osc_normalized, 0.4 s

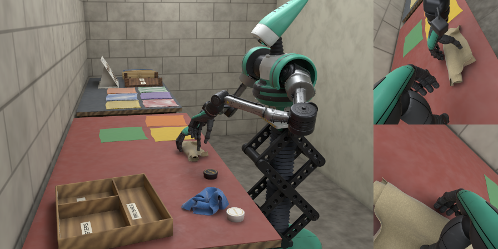R 449 -10 19, 1 1 -100, 100 0 1, 73, tips 15 3 124, 21 91 125, 4 91 125, -13 91 121, -28 93 108. L 428 184 135, 17 7 -98, -34 94 1, 50, tips 15 -14 125, 21 -80 126, 4 -79 125, -13 -80 122, -27 -82 109. Base. Camera 742 1686 641, -16 -95 -28, -99 16 0

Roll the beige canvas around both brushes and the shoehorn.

[0.001, 0.000, -0.015, 0.000, 0.000, 0.000, -0.46, -0.001, 0.021, 0.000, 0.000, -0.014, 0.000, 0.000, -0.007, 0.000, 0.006, -0.032, 0.000, -0.001, -0.032, 0.004, 0.000, 0.000, 0.000, 0.000, 0.000, 0.000, -0.05, 0.000, 0.000, 0.000, 0.000, 0.000, 0.000, 0.000, 0.000, 0.000, 0.000, 0.000, 0.000, 0.000, 0.000, 0.000, 0.000, 0.000, 0.000]
